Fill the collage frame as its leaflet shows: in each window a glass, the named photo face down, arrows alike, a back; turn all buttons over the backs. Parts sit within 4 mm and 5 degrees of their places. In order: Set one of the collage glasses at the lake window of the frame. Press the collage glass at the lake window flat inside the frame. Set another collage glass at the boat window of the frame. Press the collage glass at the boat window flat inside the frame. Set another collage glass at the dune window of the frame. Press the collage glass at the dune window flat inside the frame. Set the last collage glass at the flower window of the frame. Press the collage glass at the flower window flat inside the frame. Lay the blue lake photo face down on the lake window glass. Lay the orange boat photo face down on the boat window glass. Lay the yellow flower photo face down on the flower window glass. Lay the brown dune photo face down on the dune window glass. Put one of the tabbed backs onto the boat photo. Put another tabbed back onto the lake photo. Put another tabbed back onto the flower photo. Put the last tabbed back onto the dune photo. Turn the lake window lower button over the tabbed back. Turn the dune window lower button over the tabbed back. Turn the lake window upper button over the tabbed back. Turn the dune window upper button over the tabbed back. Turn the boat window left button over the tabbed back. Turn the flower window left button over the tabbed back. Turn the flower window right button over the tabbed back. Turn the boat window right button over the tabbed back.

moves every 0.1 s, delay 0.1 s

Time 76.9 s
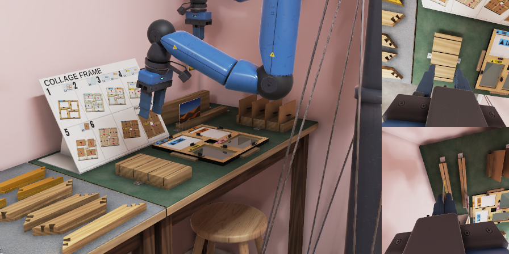C517 R505586793500600500580500440006e559523734 L469607621484598512560500580044e549575587

hold
hold
R500502490501494500500
R501505479501486500500
R503508465501478501500
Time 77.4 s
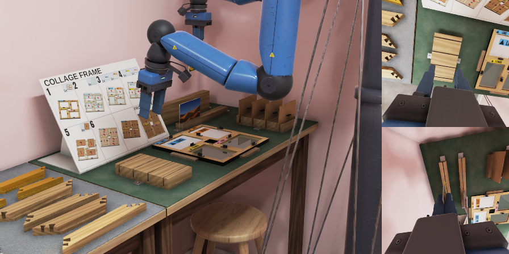C517 R505587790500600501584501445006e560527732 L469607621484598512560500580044e549576587

R504510456501472502500
R505513447501467502500
R505514441500462502500
R504515437500460502500
R504515436500460503500
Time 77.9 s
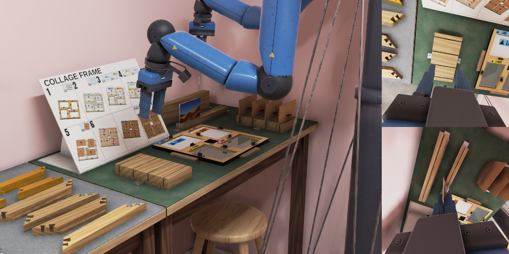C517 R507593763494600502600506503006e568551714 L469607621484598512560500580044e549576587

R505515435499460503500
R505515435498459502500
R505515435497459502500
R505515435497460503500
R505515434496461502500
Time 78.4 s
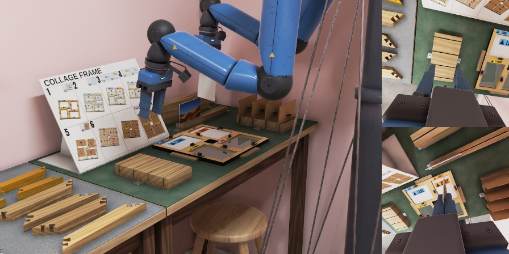C517 R510601728491599494570511570006e580566695 L469607621484598512560500580044e549576587

R505515434496461501500
R505514435496460501500
R506514435495460501500
R507514435495461500500
R507514435495462499500
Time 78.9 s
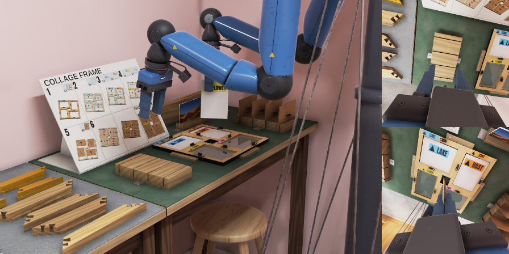C517 R512609696497598483511517598006e588571682 L469607621484598512560500580044e549576587

R506514437495463498500
R506514440495464498500
R505515449496469498500
R504517460497476498500
R503516475498485499500
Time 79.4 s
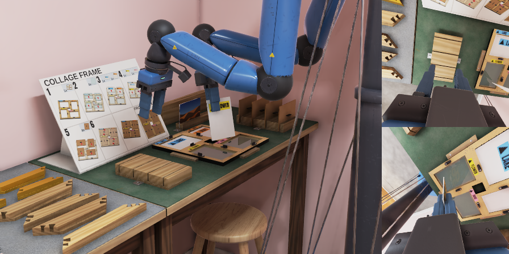C517 R516618661515597479445526579006e587571674 L469607621484598512560500580044e549576587

R502515489499494500500
R501510498
R500504500500500500500
hold
hold
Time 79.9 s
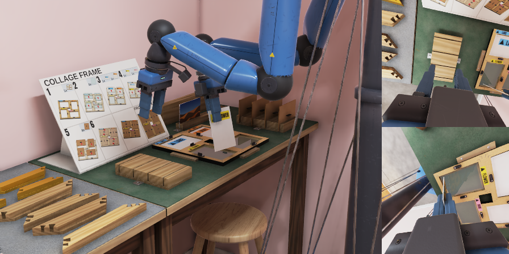C517 R517623657517596479438527573006e586571672 L469607621484598512560500580044e549576587

R500507500
R500515500500499499500
R500515499500497500500
R501510497500495500500
R504505494500490500500
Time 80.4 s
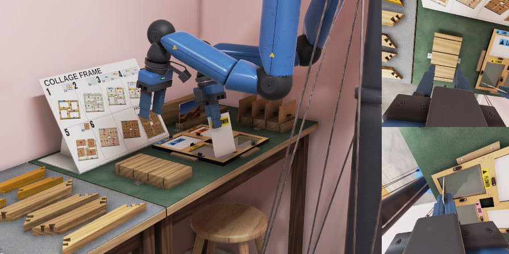C517 R517629656519596479436528572006e585571672 L469607621484598512560500580044e549576587

R506501491500486500500
R506500492500487500500
R505500494500491500539
hold
R501500499500499500500
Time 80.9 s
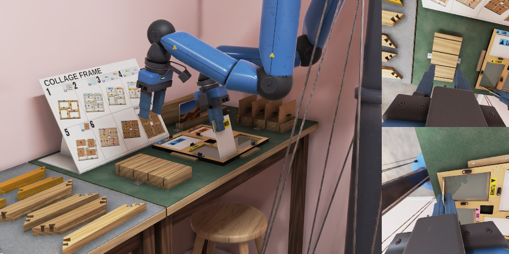C517 R519629653522596483423528558006e585571670 L469607621484598512560500580044e549576587

hold
hold
hold
R500499500
hold
R499500501
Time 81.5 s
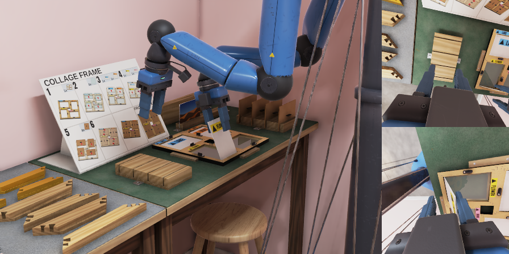C517 R519629653522596484423528557045e586571670 L469607621484598512560500580044e549576587

R494502505
R488505509
R483508512
R481512514
R481515514
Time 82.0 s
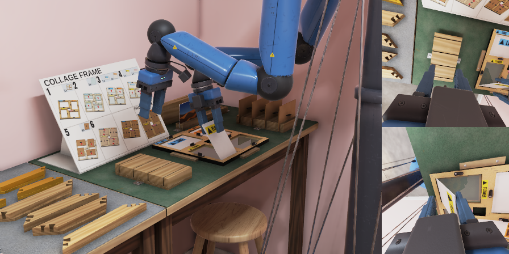C517 R513632657523596483423528557045e581569671 L469607621484598512560500580044e549576587

R483516513
R486518511
R488519509
R491518507
R493515505
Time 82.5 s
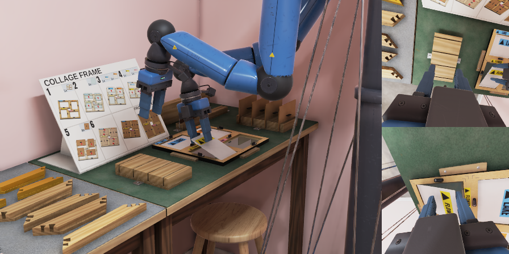C517 R505642663523596483423528557045e569563673 L469607621484598512560500580044e549576587

R495511504
R495507503
R496503503
R495500503
hold
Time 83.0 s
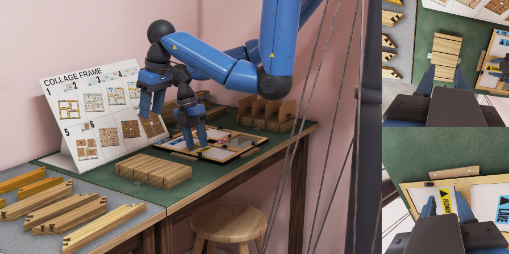C517 R503647665523596484423528557045e563560674 L469607621484598512560500580044e549576587

hold
hold
R500490500
R500480502
R500469510500500501500
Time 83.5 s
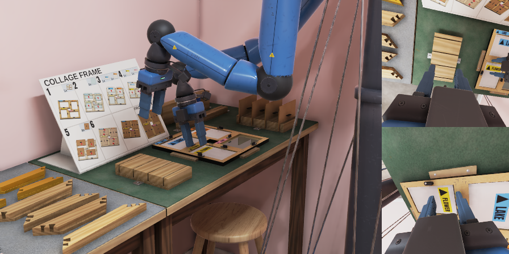C517 R502644666522596484423528557045e563560674 L469607621484598512560500580044e549576587

R500461520501500502500
R500465537502500503500
R500475552503500503500
R499486560503500503500
R498493563504500504500
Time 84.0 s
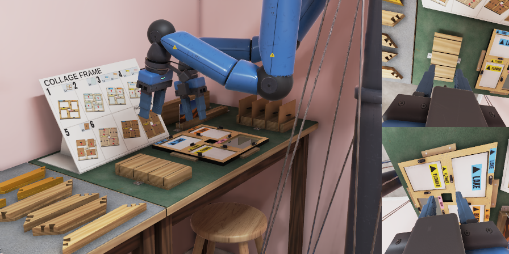C517 R502627684517598487422522558045e570564679 L469607621484598512560500580044e549576587

R498496564504500505500
R499497563504500505500
R499497563504500505500
R499497563505500505500
R498496561505500505500
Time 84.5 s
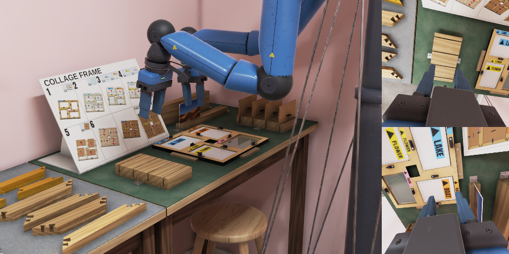C517 R501626719508599493420510559045e570562691 L469607621484598512560500580044e549576587

R499497558504500504500
R499497550503500504500
R499497539503500503500
R499498526502500502500
R499498516502500502500
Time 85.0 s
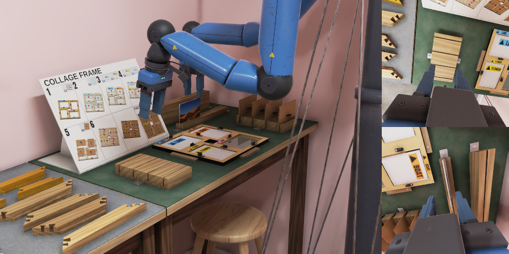C517 R500624746501600499420502560045e567556703 L469607621484598512560500580044e549576587

R500499508
hold
R500500499
hold
hold
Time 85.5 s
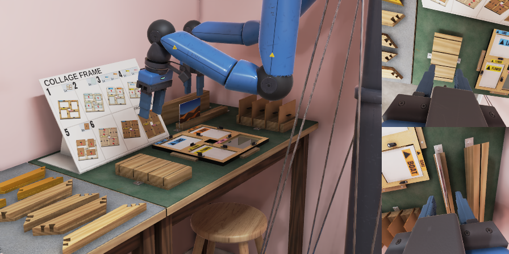C517 R500624748500600500420500560045e566555705 L469607621484598512560500580044e549576587

hold
R501507500500500500497
R501515500
R500523500
R500528500500500500500
R500524500500500500492
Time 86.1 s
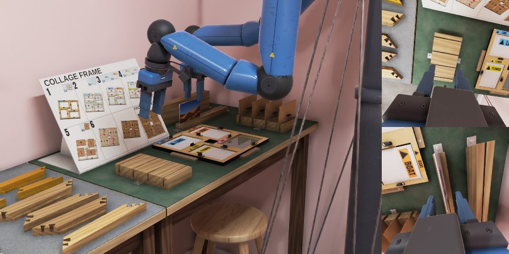C517 R500630748500600500420500560044e565553706 L469607621484598512560500580044e549576587

R500515500500500500460
R500507500
R500503500
hold
hold
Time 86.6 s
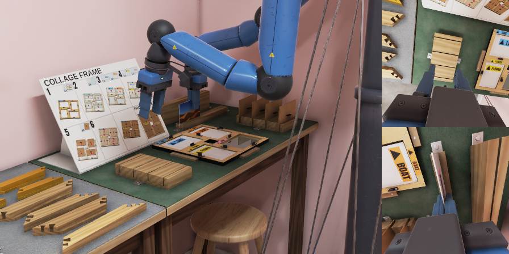C517 R500638749500600500420501560006e562550708 L469607621484598512560500580044e549576587

hold
R500492499
R501482499
R502471498500503500500
R504464494500508501500
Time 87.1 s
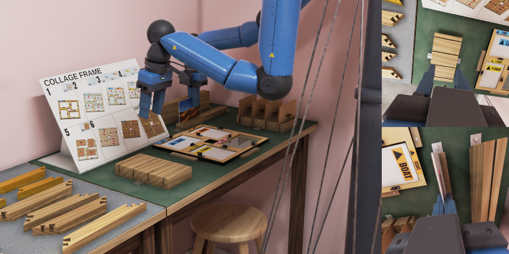C517 R500636748500600500420500560006e564552706 L469607621484598512560500580044e549576587

R509470484500519501500
R514482475501530501500
R517493468502538501500
R520499464502544500500
R522502463502546500500
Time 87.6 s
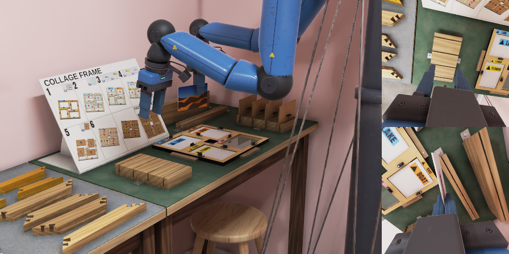C517 R506622738498600503452497588006e576563696 L469607621484598512560500580044e549576587

R522503462502547500500
R522504462502546500500
R522504463502546499500
R522503463502547499500
R522503462502547498500
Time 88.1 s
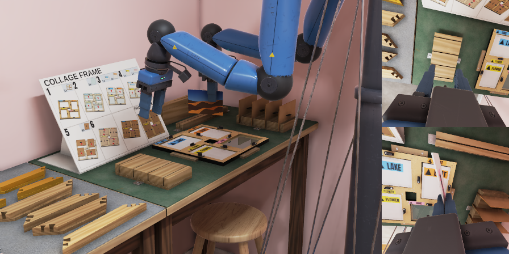C517 R518623718503600507537492593006e590571683 L469607621484598512560500580044e549576587

R523503461501546498500
R523503461501546498500
R522503461501546497500
R522503462500546497500
R521504463500544498500
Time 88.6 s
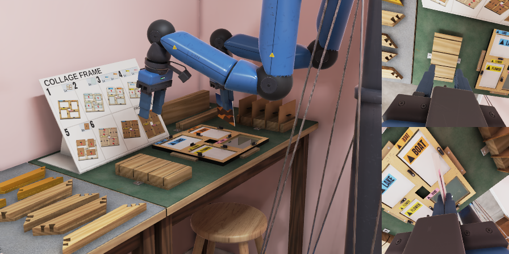C517 R530625697512599505594487531006e600574676 L469607621484598512560500580044e549576587

R518506466499540498500
R515509472499533498500
R511512479499525498500
R506513488499514499500
R502512496499505500500
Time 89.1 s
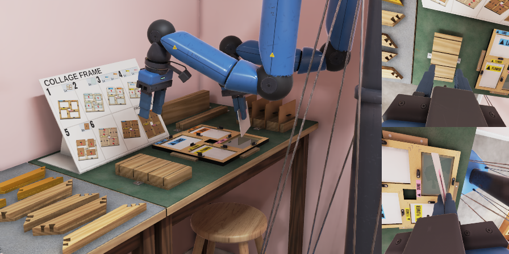C517 R539629680516599495592483465006e609575674 L469607621484598512560500580044e549576587

R500507500
hold
hold
hold
R500507500500501500500
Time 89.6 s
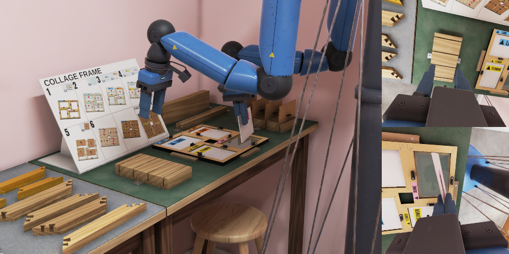C517 R540632679516599493590483461006e610576674 L469607621484598512560500580044e549576587

R501513501
R501513501500502500500
R502510499500504500500
R504505498500510500500
R505502497500514500500
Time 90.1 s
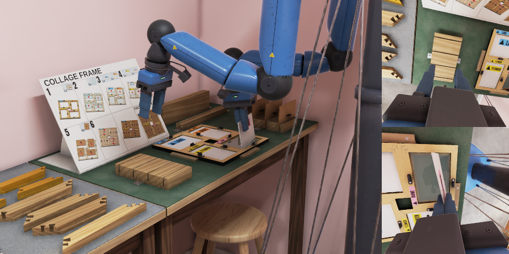C517 R540638679516598492588482456006e610576674 L469607621484598512560500580044e549576587

R505500496500513500500
R505499497500509500539
R503500498500505500500
R501500499
hold
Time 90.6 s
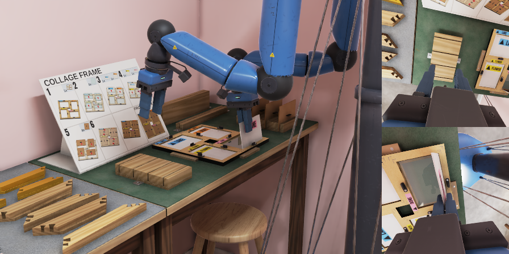C517 R543638677514598490579483441015e613576673 L469607621484598512560500580044e549576587

hold
hold
R499500501
R494501505499500499500
R487503510498500497500
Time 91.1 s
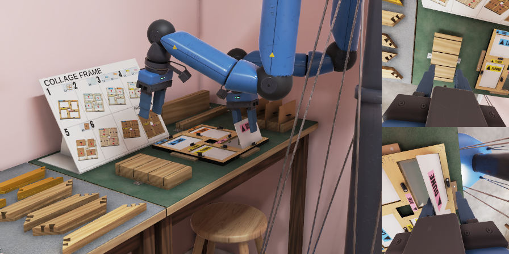C517 R542638678514598489579482441045e613576673 L469607621484598512560500580044e549576587

R482507513497500496500 L500500500
R481511514496500495500
R483514512496500495500
R487514509497500496500
R492511506498500497500
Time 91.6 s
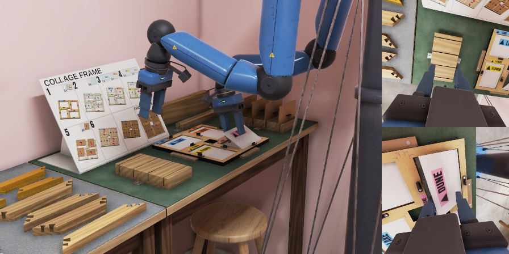C517 R533644684523596483577472442045e598574677 L469607621484598512560500580044e549576587

R494506505
R494502504
R495501503
R498500502
R499499501
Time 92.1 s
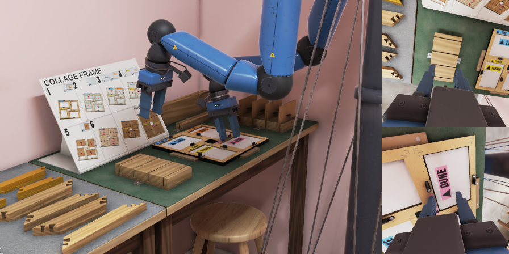C517 R530647687525595482576469443045e591572679 L469607621484598512560500580044e549576587

hold
R500500500
R500498500
R500491500
R501481501
R502470508501500501500
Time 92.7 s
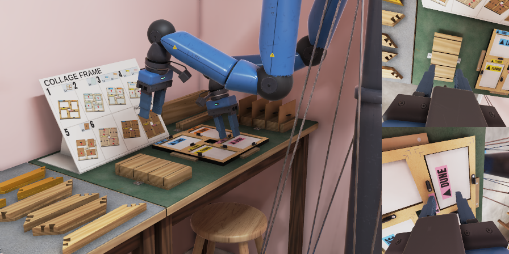C517 R530645687524595482576469443045e591572679 L469607621484598512560500580044e549576587

R505462518501500502500
R510466534503500503500
R514474548504500504500
R516485555504500505500
R516493559505500506500
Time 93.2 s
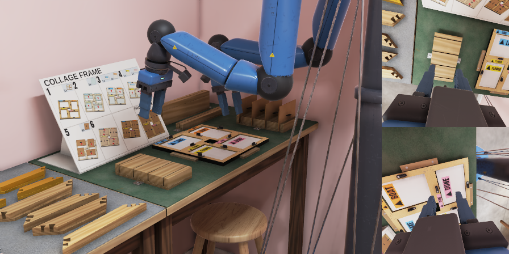C517 R533628701519597485578476442045e597573680 L469607621484598512560500580044e549576587

R516496560506500507500
R516496560506500506500
R516497558506500506500
R515497555505500506500
R513497546505499505500
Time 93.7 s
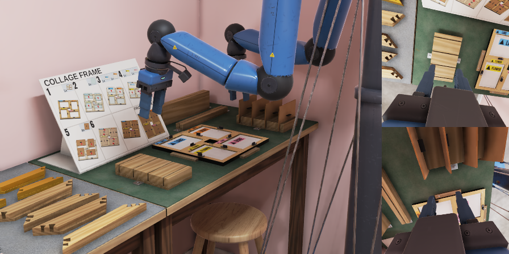C517 R542625733507600494579491440045e600573686 L469607621484598512560500580044e549576587

R510498537504499504500
R507499526503500502500
R505499517502500501500
R502499508501500501500
hold
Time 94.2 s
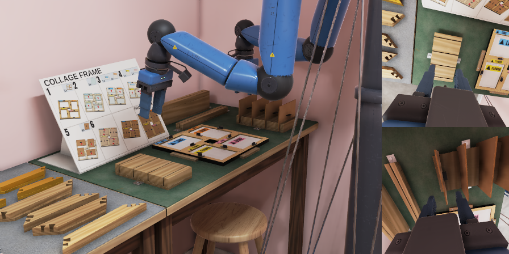C517 R547624750500600500580499440045e599573691 L469607621484598512560500580044e549576587

hold
hold
R501508500501500500497
R501516500501500500493
R501524500
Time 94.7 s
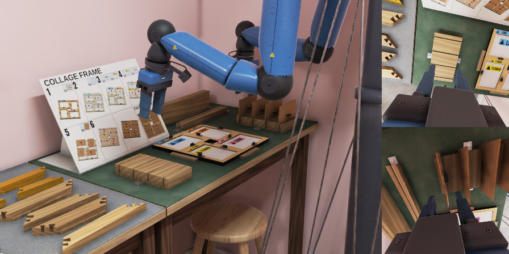C517 R547626751500600501580500440045e600573691 L469607621484598512560500580044e549576587

R501528501500500500492
R500524500
R500515500500500500464
R500508500
R500503500
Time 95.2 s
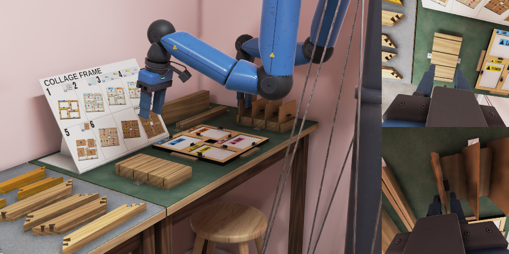C517 R547638751500600500580500440015e600573691 L469607621484598512560500580044e549576587

hold
hold
R500492500
R500482500
R499471498500498500500
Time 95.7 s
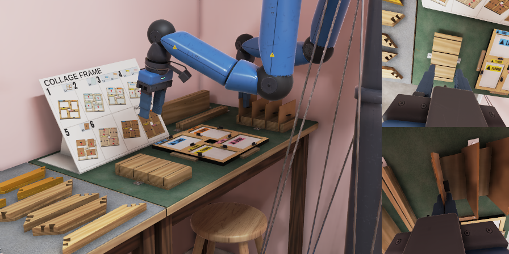C517 R547636751500600501580500440007e600573691 L469607621484598512560500580044e549576587

R496466493499494499500
R489472481498484496500
R481483470497474493500
R474494461497465491500
R470502456497460490500
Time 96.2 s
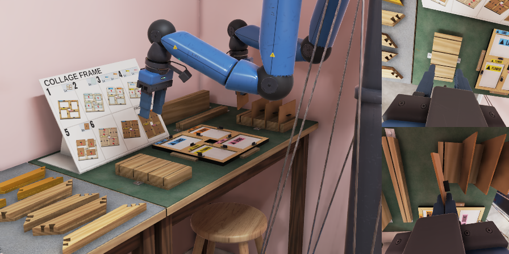C517 R541623741507600499594493467007e597572690 L469607621484598512560500580044e549576587

R469505455498459489500
R470506456500459489500
R471506459502460490500
R473508462503464491500
R477510470503471494500
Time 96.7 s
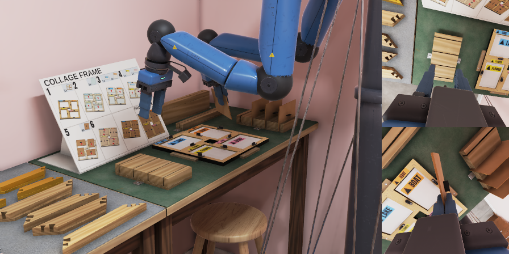C517 R525626718525596512587472541007e586570684 L469607621484598512560500580044e549576587

R484513479503479496500
R491513489501489498500
R498512496500496500500
R500507500
hold
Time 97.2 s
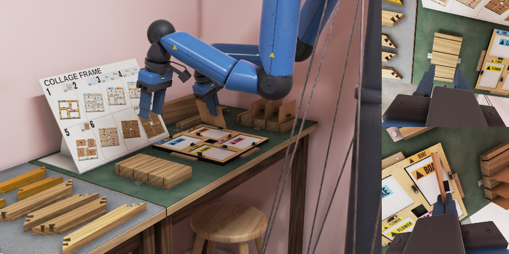C517 R519633710526594523571466561007e581569680 L469607621484598512560500580044e549576587

hold
hold
R500507500
R500514501500500499500
R502513503500498499500
R504508505500494500500
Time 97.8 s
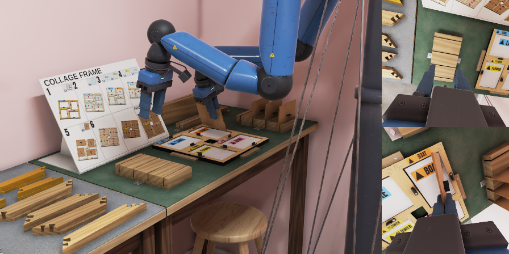C517 R519636710526594522571465561007e581569680 L469607621484598512560500580044e549576587

R507503507500489501500
R510500508500486500500
R510500507500488500500
R506500505500493500537
R503500503500497500500
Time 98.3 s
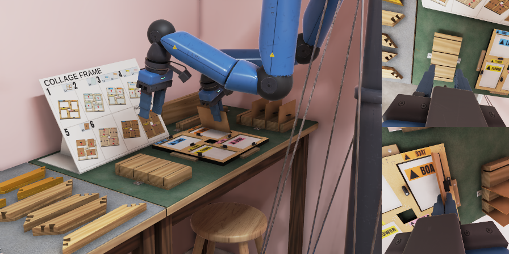C517 R522638714521594527559466573007e587571680 L469607621484598512560500580044e549576587

hold
hold
hold
R500499500
R499500499
